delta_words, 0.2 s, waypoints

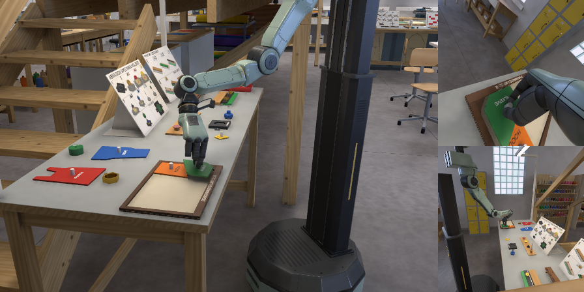R -71 536 1223, -6 100 -4, 30 -2 -95, 2, tips 20 41 148, 22 70 149, 9 55 76, -14 52 68. Base. Camera 585, 0 36 93, 100 0 0

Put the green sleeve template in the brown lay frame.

R down 3 ccw 1 close 2t501507498i501493498m500499500r500500500
